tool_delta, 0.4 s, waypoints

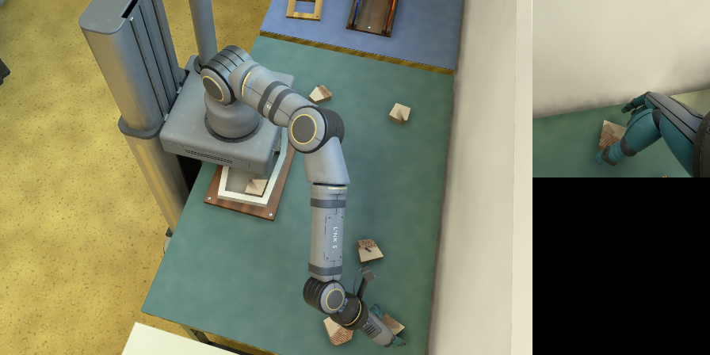R 267 980 184, 50 81 30, 52 0 -86, 51, tips 13 -4 104, 13 83 105, 5 37 62. Base. Camera 1025, 0 87 49, 100 0 0

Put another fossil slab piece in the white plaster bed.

R492500511501500499492t500505500i500494500m500500500 B500500500
